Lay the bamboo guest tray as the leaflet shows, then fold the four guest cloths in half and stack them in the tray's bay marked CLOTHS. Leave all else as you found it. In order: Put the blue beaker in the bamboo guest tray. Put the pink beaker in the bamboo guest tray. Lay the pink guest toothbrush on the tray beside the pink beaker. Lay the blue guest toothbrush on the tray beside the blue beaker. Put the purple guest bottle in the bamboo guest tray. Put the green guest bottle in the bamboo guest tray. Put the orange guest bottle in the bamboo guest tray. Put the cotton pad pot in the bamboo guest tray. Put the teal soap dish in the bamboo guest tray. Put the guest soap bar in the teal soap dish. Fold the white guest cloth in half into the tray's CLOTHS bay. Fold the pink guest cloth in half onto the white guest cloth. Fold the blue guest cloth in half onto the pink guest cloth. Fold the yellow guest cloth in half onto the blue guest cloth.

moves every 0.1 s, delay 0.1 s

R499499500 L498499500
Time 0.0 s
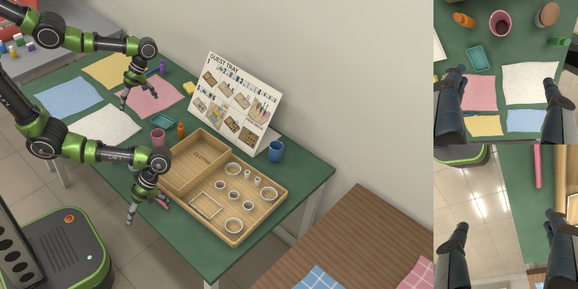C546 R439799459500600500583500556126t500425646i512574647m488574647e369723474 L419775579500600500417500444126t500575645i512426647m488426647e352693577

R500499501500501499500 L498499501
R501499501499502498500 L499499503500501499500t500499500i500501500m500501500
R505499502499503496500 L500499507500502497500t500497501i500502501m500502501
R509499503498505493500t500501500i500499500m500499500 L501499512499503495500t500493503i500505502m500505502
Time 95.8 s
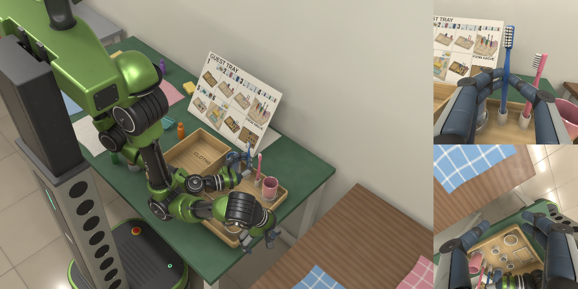C546 R529782416500600500405500468054t500464646i512535646m488535646e457777454 L527793514561500579579500439005t500512645i512490646m488489646e407767521

L499506500
L499506500
L498506500
L498506500
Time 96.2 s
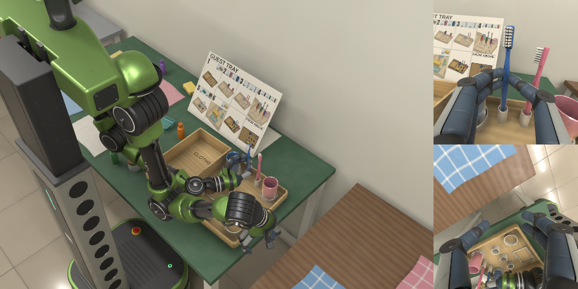C546 R529782416500600500405500468054t500464646i512535646m488535646e457777454 L527796514561500579579500439005t500512645i512490646m488489646e408766521

L498507500
L499507500
L499506500
hold
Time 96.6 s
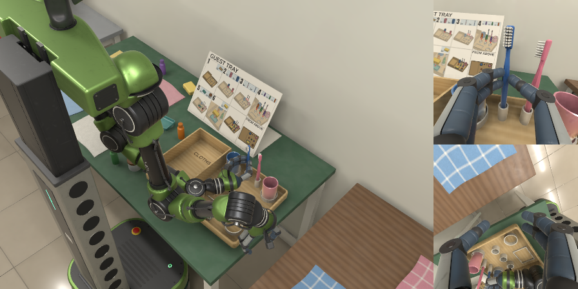C546 R529782416500600500405500468054t500464646i512535646m488535646e457777454 L527798514561500579579500439005t500512645i512490646m488489646e409766520

hold
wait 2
Lt500496499i500502499m500503499
Lt500499500i500501500m500501500
Lt500501500i500499500m500499500
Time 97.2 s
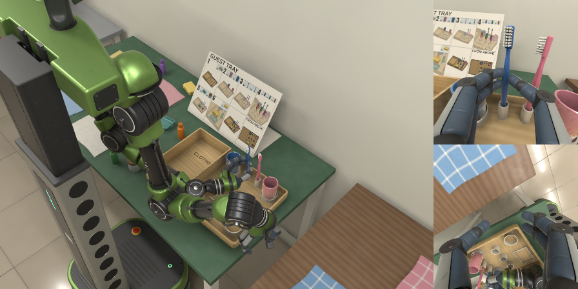C546 R529782416500600500405500468054t500464646i512535646m488535646e457777454 L527799514561500579579500439005t500512645i512489646m488489646e409766520

Lt500502500i500498500m500498500
Lt500503500i500497500m500496500
Lt500505500i500495500m500495500
Lt500505500i500495500m500495500
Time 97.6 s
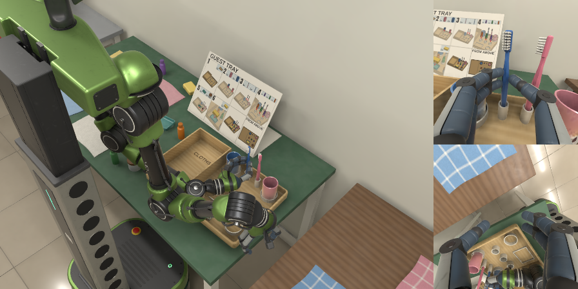C546 R529782416500600500405500468054t500464646i512535646m488535646e457777454 L527799514561500579579500439011t500514646i512487646m488487647e409766520

Li500496500
hold
hold
hold
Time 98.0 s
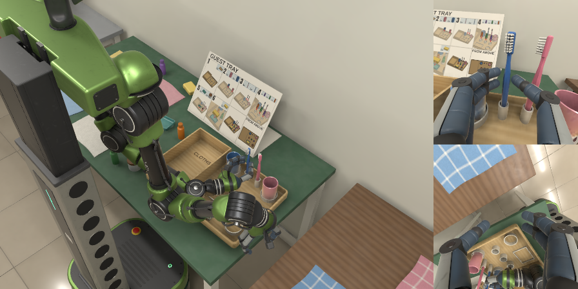C546 R529782416500600500405500468054t500464646i512535646m488535646e457777454 L527799514561500579579500439019t500519646i512483646m488483647e409766520

hold
hold
hold
hold
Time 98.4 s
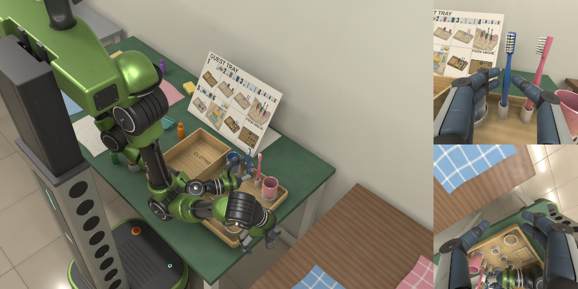C546 R529782416500600500405500468054t500464646i512535646m488535646e457777454 L527799514561500579579500439019t500519646i512482646m488482647e409766520

hold
hold
L498499499
L497497498
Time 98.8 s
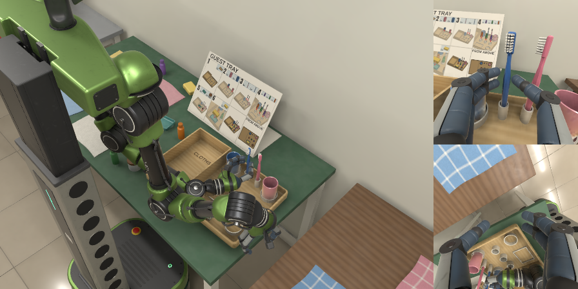C546 R529782416500600500405500468054t500464646i512535646m488535646e457777454 L527799514561500579579500439019t500519646i512482646m488482647e409766520

L495495496
L493492494
L491489493498500499500
L490487493495500499500
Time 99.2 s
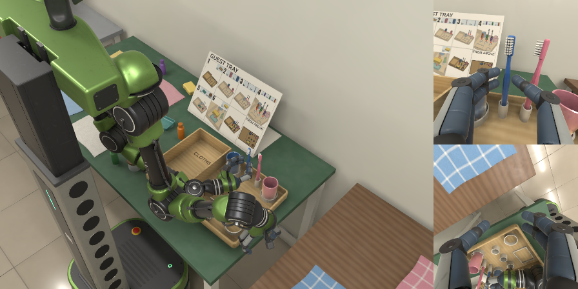C546 R529782416500600500405500468054t500464646i512535646m488535646e457777454 L525797512561501579579500439019t500519646i512482646m488482647e407767520

L489484494491500498500
L487483495487500497500
L486482498484500496500
L486482500481499495500
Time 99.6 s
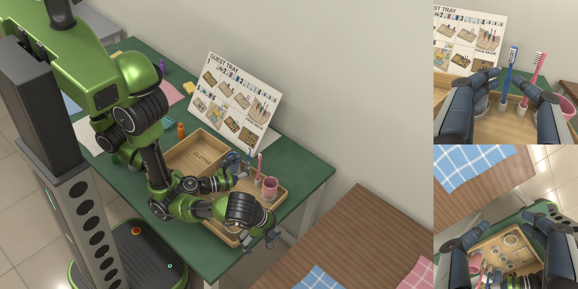C546 R529782416500600500405500468054t500464646i512535646m488535646e457777454 L521792510561509579579490440019t500519646i512482646m488482647e402769522

L486481502480499495500
L486481503479500494500
L486481503478500494500
L485482503478500494500
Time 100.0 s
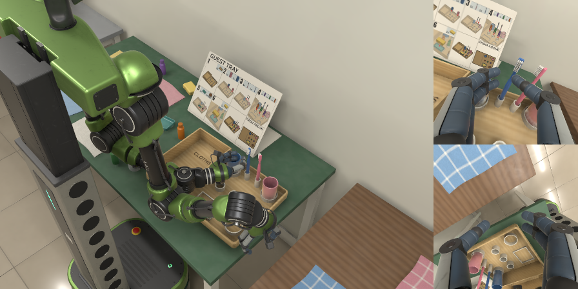C546 R529782416500600500405500468054t500464646i512535646m488535646e457777454 L517787511562524575578471445019t500519646i512482646m488482647e396772526

L485482504479499495500
L485483506479498495500t500501500i500499500m500499500
L484485510480496496500
L483488514482493497500t500502500i500498500m500498500
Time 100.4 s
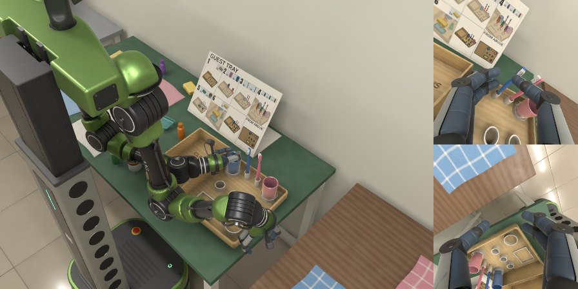C546 R529782416500600500405500468054t500464646i512535646m488535646e457777454 L513782513562538568577455455020t500519646i512482646m488482647e392774529

L481492520484489498500
L480495526485486499500t500502500i500498500m500498500
L479498530486484500500
L478499533487482501500t500502500i500498500m500498500
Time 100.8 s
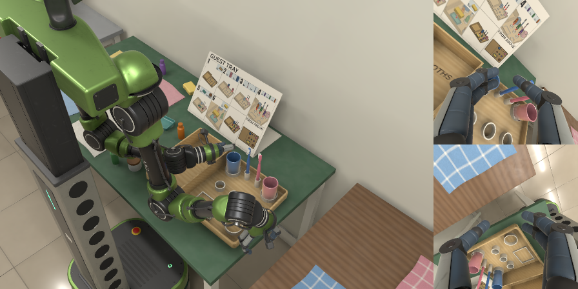C546 R529782416500600500405500468054t500464646i512535646m488535646e457777454 L507780520554550568581448474024t500521646i512480646m488480647e389775531

L477500535487481501500
L477500536487481501500t500502500i500498500m500498500
L477501536487481501500
L477500537487481501500t500502500i500498500m500498500
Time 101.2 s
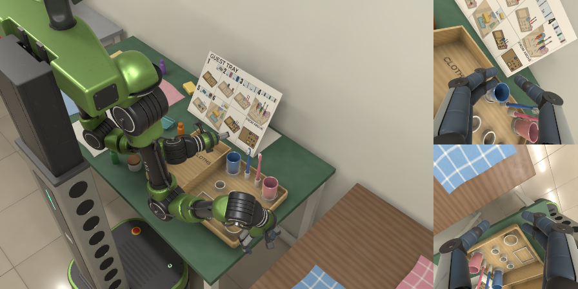C546 R529782416500600500405500468054t500464646i512535646m488535646e457777454 L500781532539561569585447500028t500523646i512478647m488478647e388775533

L476501537487481501500t500501500
L476501538487481501500t500502500i500498500m500498500
L475501538487481500500
L475500539487481500500t500502500i500498500m500498500
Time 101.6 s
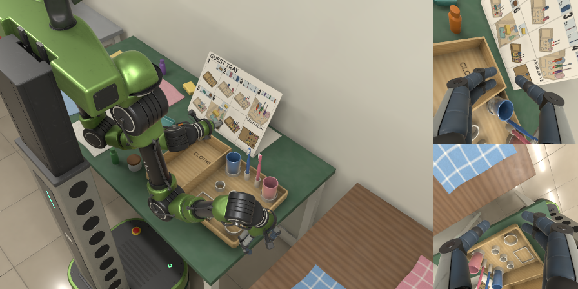C546 R529782416500600500405500468054t500464646i512535646m488535646e457777454 L492781544524572566582449525032t500525646i512476647m488476647e388776535

L475501539487481500500
L475501539487482499500t500502500i500498500m500498500
L475501539487482499500
L475500540487482499500t500502500i500498500m500498500
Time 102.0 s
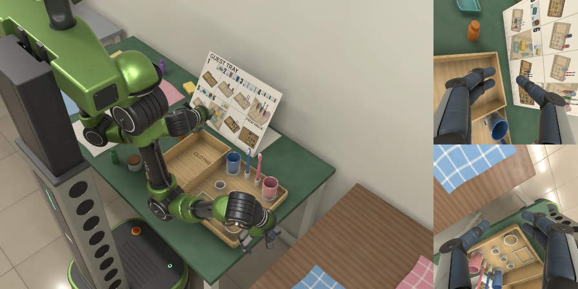C546 R529782416500600500405500468054t500464646i512535646m488535646e457777454 L484782557511581558575455549036t500527646i512474647m488474647e387776538

L474501541486481499500
L474501541486481498500t500502500i500498500m500498500
L473501542487482498500
L473501542487482498500t500502500i500498500m500498500
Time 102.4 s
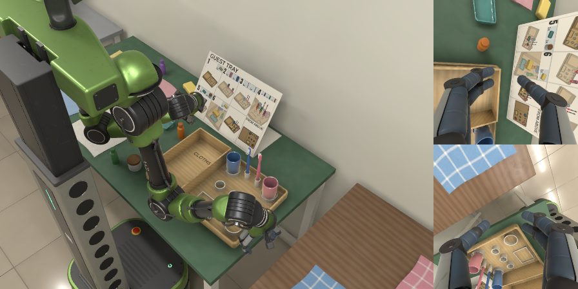C546 R529782416500600500405500468054t500464646i512535646m488535646e457777454 L476783570502589545561463570040t500529646i512472647m488472647e386776541

L472501542487482497500
L472501543487482497500t500502500i500498500m500498500
L472501544487482497500
L471501544486482497500t500502500i500498500m500498500
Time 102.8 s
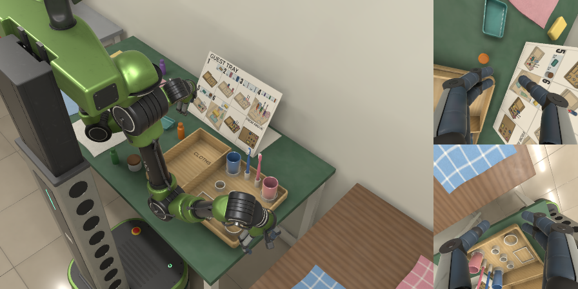C546 R529782416500600500405500468054t500464646i512535646m488535646e457777454 L467784584497595531545474585044t500531646i512470647m488470647e385776545

L471502545486482496500
L470502546487483496500t500502500i500498500m500498500
L470502547487483496500
L470502547487483496500i500498500m500498500
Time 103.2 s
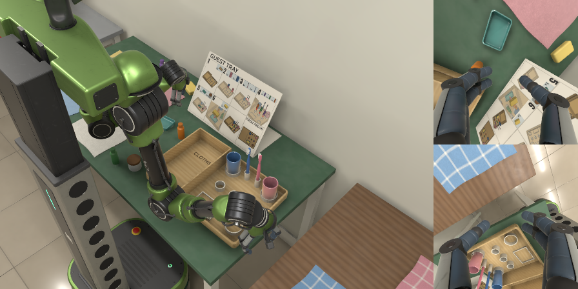C546 R529782416500600500405500468054t500464646i512535646m488535646e457777454 L458785599496599515526487596047t500533646i512469647m488469647e386776549

L471502549489483496500t500501500
L472503550491484496500t500501500i500498500m500498500
L475503552493486497500
L478503554496487498500t500501500
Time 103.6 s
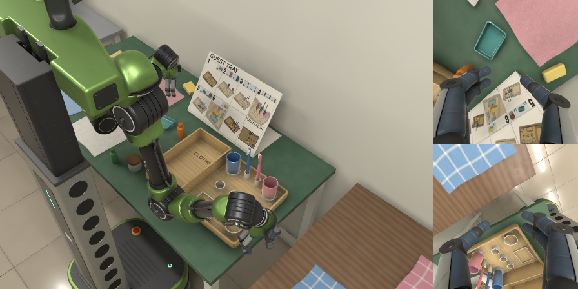C546 R529782416500600500405500468054t500464646i512535646m488535646e457777454 L450786615499600502508498600050t500534646i512467647m488467647e387775556

L481504556498488499500
L483504557499489499500t500501500i500499500m500499500
L484505557500489500500
L484505558501489500500t500501500
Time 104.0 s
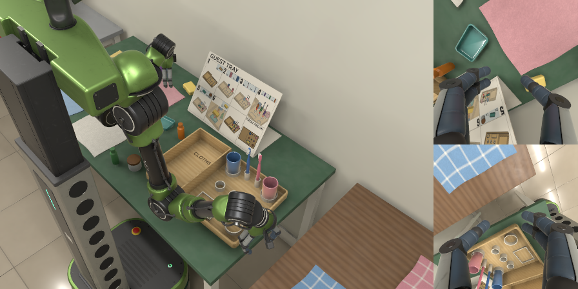C546 R529782416500600500405500468054t500464646i512535646m488535646e457777453 L445787633500600499495501600051t500535646i512466647m488466647e391773564

L484505558501489500500
L485504558501489500500t500501500i500499500m500499500
L485504557501490500500
L485504557501490500500
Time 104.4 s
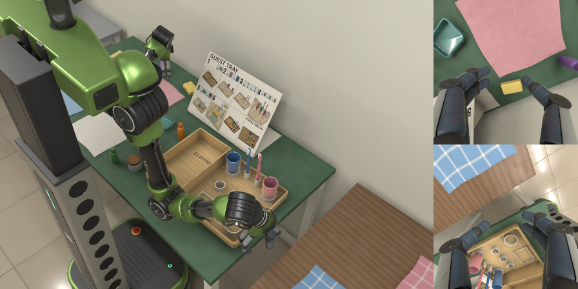C546 R529782416500600500405500468054t500464646i512535646m488535646e457777453 L440789652500600499482501598053t500535646i512466647m488466647e394769574

L484505557501490500500
L484505557501489500500t500501500i500499500m500499500
L485504557501489500500
L485504557501489500500
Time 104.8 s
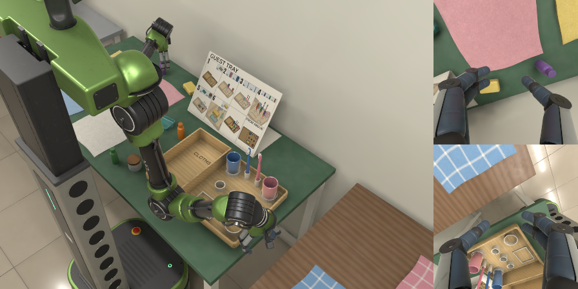C546 R529782416500600500405500468054t500464646i512535646m488535646e457777453 L436791671500600499471501596054t500536646i512465647m488465647e396763586

L486505555501490500500
L486507551501490499500t500501500i500499500m500499500
L488509543501492499500
L490512534501494500500
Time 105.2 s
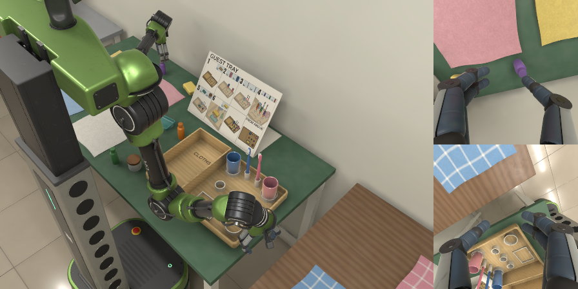C546 R529782416500600500405500468054t500464646i512535646m488535646e457777453 L432793688500600499460501592055t500537646i512465647m488465647e398755598

L493513523501496500500
L496514513
L497511506
L498508502
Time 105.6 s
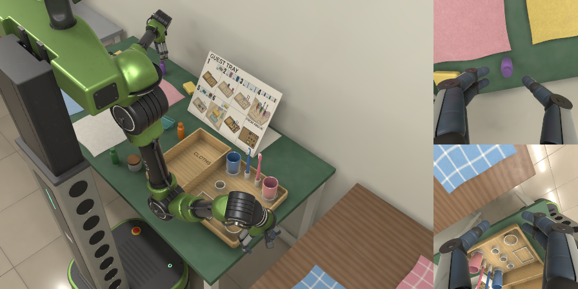C546 R529782416500600500405500468054t500464646i512535646m488535646e457777453 L431798694500600500457500590056t500537646i512464647m488464647e399751602

L499505501
hold
L499500500500499500500
L499499499
